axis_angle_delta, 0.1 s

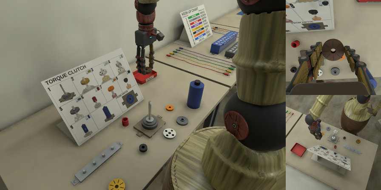R 541 -263 215, -1 1 -100, -3 -100 -1, 54. Base. Camera 31 339 638, 53 -60 -60, -76 -65 -2

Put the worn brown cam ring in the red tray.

position: 3.9 -3.8 -2.0; rotation: -0.45 -0.75 -0.48 1.0; gripper: 4.6
base: 0.0 0.0 0.0
